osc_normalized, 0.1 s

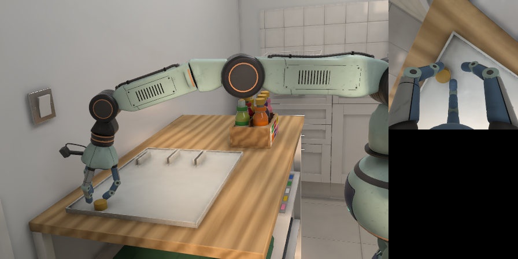R 733 232 43, 25 7 -96, 5 -100 -6, 39, tips 0 -29 147, 23 13 147, -23 13 147. Base. Camera 127 1021 478, 34 -90 -28, -94 -34 -8

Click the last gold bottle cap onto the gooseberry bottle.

[-0.008, 0.004, 0.013, 0.016, 0.010, -0.086, 0.33, 0.000, 0.000, 0.000, 0.000, 0.000, 0.000, 0.000, 0.000, 0.000, 0.000, 0.000, 0.000]
